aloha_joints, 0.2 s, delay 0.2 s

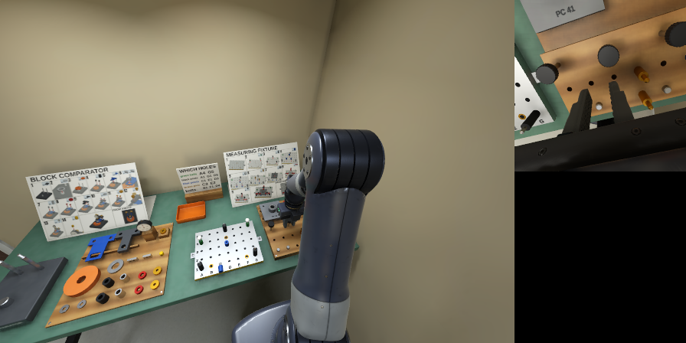R joints 18 29 104 1 47 -19, 418 -113 79, 0 1 -100, 1 -100 -1, 26. Torso joints 545. Base. Camera 25 131 706, 76 -20 -61, -25 -97 0
[0.313, 0.510, 1.818, 0.012, 0.814, -0.327, 0.24, 0.545, 0.000, 0.000, 0.000]

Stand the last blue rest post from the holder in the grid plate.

[0.541, 0.580, 1.708, 0.002, 0.854, -0.549, 0.24, 0.545, 0.000, 0.000, 0.000]
